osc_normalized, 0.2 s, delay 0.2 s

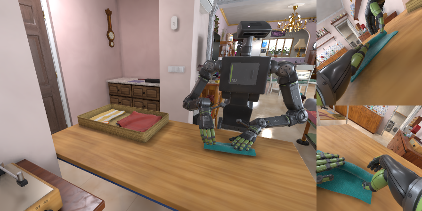R 482 -104 851, 10 28 -96, 97 17 15, 50, tips 15 14 124, 21 79 126, 4 79 125, -12 80 122, -27 82 110. L 401 25 771, 41 -26 -87, -83 29 -48, 31, tips 56 -104 74, 27 -147 93, 5 -153 103, -18 -144 98, -40 -122 86. Base. Camera 1284 -21 1295, -85 -44 -31, -46 89 -1

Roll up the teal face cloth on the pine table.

[0.018, 0.001, -0.046, -0.037, 0.176, -0.001, -0.04, 0.000, 0.000, 0.000, 0.000, 0.000, 0.000, 0.000, 0.000, 0.000, 0.000, 0.000, 0.000, 0.000, 0.000, 0.000, 0.000, 0.000, 0.000, 0.000, 0.000, 0.000, 0.37, 0.000, 0.000, 0.000, 0.000, 0.000, 0.000, 0.000, 0.005, 0.006, 0.000, 0.000, 0.000, 0.000, 0.000, 0.000, 0.000, 0.000, 0.000]
